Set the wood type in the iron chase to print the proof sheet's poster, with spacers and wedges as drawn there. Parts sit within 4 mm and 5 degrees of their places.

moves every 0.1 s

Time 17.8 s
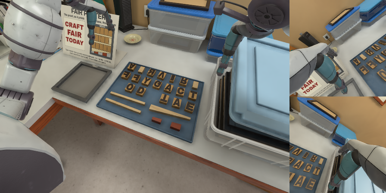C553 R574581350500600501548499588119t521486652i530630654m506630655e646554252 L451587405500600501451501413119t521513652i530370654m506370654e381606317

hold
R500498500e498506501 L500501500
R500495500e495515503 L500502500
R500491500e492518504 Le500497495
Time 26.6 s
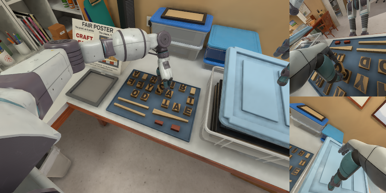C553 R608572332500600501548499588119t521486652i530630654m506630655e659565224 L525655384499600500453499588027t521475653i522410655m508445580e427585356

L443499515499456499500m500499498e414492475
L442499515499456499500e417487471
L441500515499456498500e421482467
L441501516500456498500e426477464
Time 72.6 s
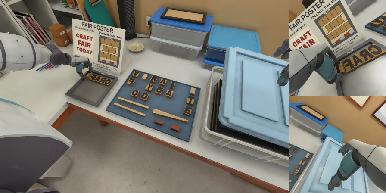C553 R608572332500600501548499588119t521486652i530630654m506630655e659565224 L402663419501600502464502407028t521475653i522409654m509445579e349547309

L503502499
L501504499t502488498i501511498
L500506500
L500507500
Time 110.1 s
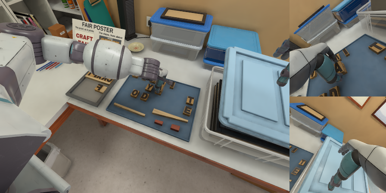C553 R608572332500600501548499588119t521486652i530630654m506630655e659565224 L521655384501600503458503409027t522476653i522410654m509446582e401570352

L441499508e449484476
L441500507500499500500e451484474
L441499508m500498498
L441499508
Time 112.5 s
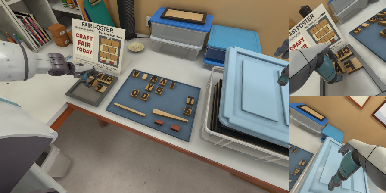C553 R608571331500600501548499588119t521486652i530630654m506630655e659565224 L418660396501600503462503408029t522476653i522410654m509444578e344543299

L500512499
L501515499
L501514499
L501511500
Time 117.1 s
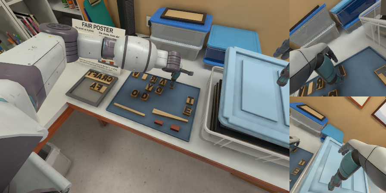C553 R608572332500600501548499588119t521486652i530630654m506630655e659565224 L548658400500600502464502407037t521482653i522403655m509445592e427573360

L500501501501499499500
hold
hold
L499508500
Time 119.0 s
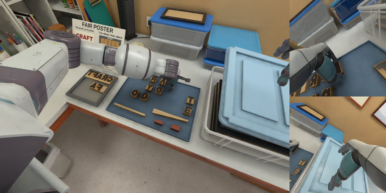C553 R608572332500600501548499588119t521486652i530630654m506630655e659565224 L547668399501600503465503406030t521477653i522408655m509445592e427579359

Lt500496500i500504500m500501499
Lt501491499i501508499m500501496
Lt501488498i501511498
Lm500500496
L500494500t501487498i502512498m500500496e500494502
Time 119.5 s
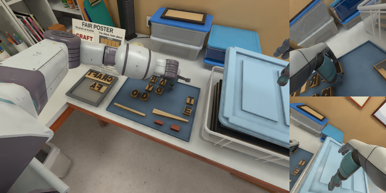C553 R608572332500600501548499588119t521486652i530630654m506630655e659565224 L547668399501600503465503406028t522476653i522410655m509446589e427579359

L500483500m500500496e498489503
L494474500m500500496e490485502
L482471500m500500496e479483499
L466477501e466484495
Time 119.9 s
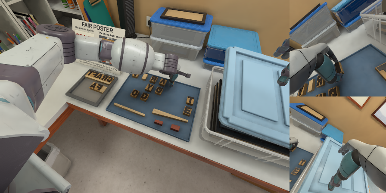C553 R608572332500600501548499588119t521486652i530630654m506630655e659565224 L543658399501600503465503406028t522476653i522410655m509446583e422573359

L451488501m500500496e454487489
L441498501e447489484
L439499501e446488481
L440499501m500498499e448487479
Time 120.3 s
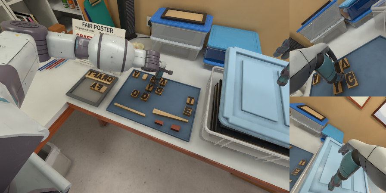C553 R608572332500600501548499588119t521486652i530630654m506630655e659565224 L524655399501600503465503406028t522476653i522410655m509446580e401568353

L441500501e449487476
L441499501e451486473
L440500501e452485471
L439500501499501500500e455485469
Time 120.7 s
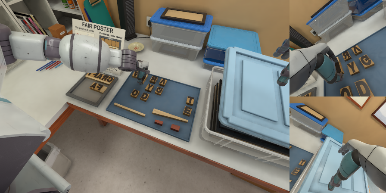C553 R608572332500600501548499588119t521486652i530630654m506630655e659565224 L498655399501600503465504407029t522476653i522410655m509444579e380562341

L440500500e458485468
L440499502e461484467
L440500501e464485466
L440499501e466484465
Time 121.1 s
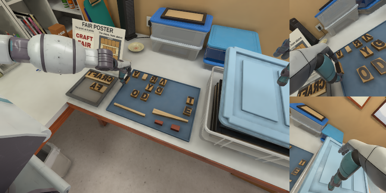C553 R608572332500600501548499588119t521486652i530630654m506630655e659565224 L469655399501600503464503407029t522476653i522410655m509444579e363555327

L440499501
L440499501
L440500500
L440499501500500500500
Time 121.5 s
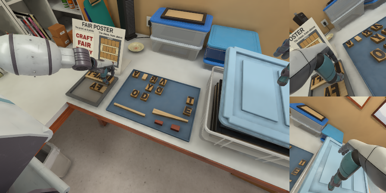C553 R608572332500600501548499588119t521486652i530630654m506630655e659565224 L443654398501600503464503407029t522476653i522410655m509444579e351549311

L440500501
L441500501
L443503501
L454508501
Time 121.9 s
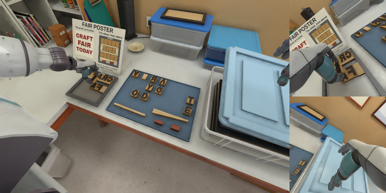C553 R608572332500600501548499588119t521486652i530630654m506630655e659565224 L418655399501600503464503407029t522476653i522410655m509444579e344542298

L472516500
L487516500
hold
L499501501
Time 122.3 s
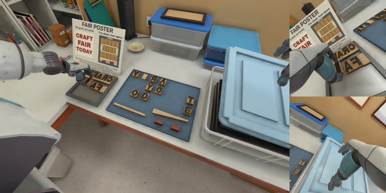C553 R608572332500600501548499588119t521486652i530630654m506630655e659565224 L410660398502600503464503407029t522476653i522410655m509444579e343541297

hold
L500500500
L500503500
L500509501500500499500
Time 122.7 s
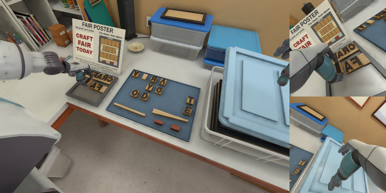C553 R608572332500600501548499588119t521486652i530630654m506630655e659565224 L410660399501600503464503407029t522476653i522410655m509444579e343542298

L500514501
L501515500
L501513499
L502509499
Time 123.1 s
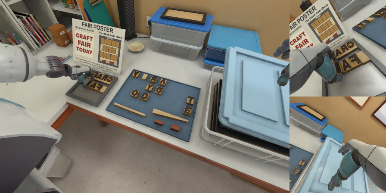C553 R608572332500600501548499588119t521486652i530630654m506630655e659565224 L410666398502600503464503407029t522476653i522410655m509444579e345544300

L502505499
L501503499
L500502500
hold
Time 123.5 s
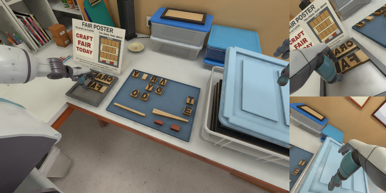C553 R608572332500600501548499588119t521486652i530630654m506630655e659565224 L411668398502600503464503407028t522476653i522410655m509444579e345544301

hold
Lt501494499i500506499
Lt500501500i500501500
Li500499500
hold
Lt500501500i500499500
Li500499500
Lt500505500i500495500m500500501
Li499495500m500501506
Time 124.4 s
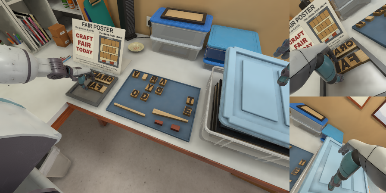C553 R608572332500600501548499588119t521486652i530630654m506630655e659565224 L411668398502600503464503407032t521478653i522407655m509444579e345544301

Lt500503500m500500507
Lm500500507
L500494500m500500507
L500484500m500501506e495496491
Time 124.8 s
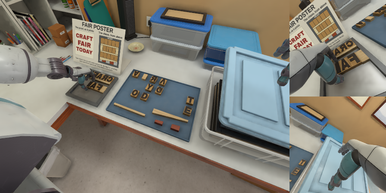C553 R608572332500600501548499588119t521486652i530630654m506630655e659565224 L411667398502600503464503407038t521482653i521403655m509444588e345544301

L505475500m500501505e493496487
L513469501t500499500
L528475503499501500500
L544488505
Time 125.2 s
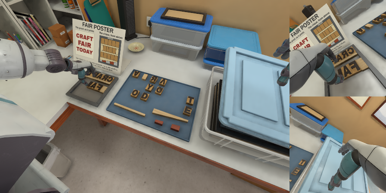C553 R608572332500600501548499588119t521486652i530630654m506630655e659565224 L415657399502600503464504407037t521482653i521403655m509445592e344543299

L555497507500501500500
L558499508
L558499507500501501500
L558499506
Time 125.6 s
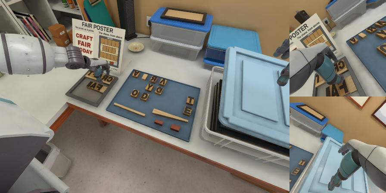C553 R608572332500600501548499588119t521486652i530630654m506630655e659565224 L441655402502600502462503407037t521481653i521403655m509445592e351549311

L558499506500501500500
L558500506
L558499507501501500500
L557499507e533512534
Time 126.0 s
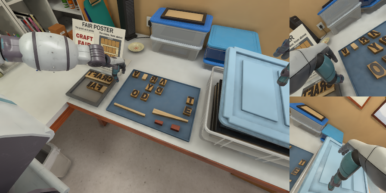C553 R608572332500600501548499588119t521486652i530630654m506630655e659565224 L465655405502600502461503408037t521481653i521403655m509445592e363556326

L557499507501501500500e536510534
L558498507500502500500
L558499506
L557500506
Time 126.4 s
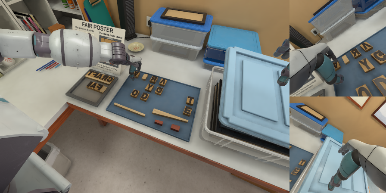C553 R608572332500600501548499588119t521486652i530630654m506630655e659565224 L487654408502600502459502409037t521481653i521403655m509445592e379561340

L556500506501501500500
L555500506e544509525
L546504505
L530510503
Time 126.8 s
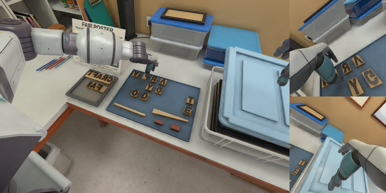C553 R608572332500600501548499588119t521486652i530630654m506630655e659565224 L513655412502600502458503409037t521481653i521403655m509445592e397565351

L514513501
L504507500
L500501500
hold
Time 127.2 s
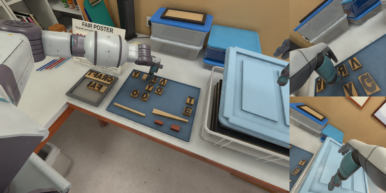C553 R608572332500600501548499588119t521486652i530630654m506630655e659565224 L517658412501600503458503409037t521481653i521403655m509445592e401568352

hold
hold
L500507500502501500500
L500514499503501499500
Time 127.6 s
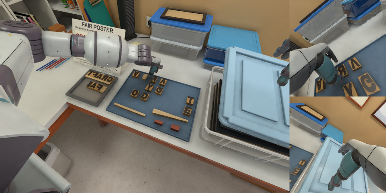C553 R608572332500600501548499588119t521486652i530630654m506630655e659565224 L517659412502600504458504409037t521481653i521403655m509445592e400568352

L500518499
L500517499501500499500
L500514499
L499511499
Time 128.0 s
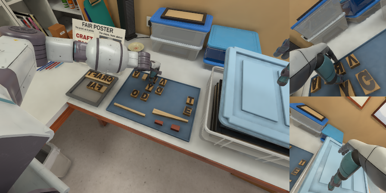C553 R608572332500600501548499588119t521486652i530630654m506630655e659565224 L517666412503600505458506410037t521481653i521403655m509445592e401572352

hold
L499501500
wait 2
Lt500499500i500502500
Lt500495500i501505500
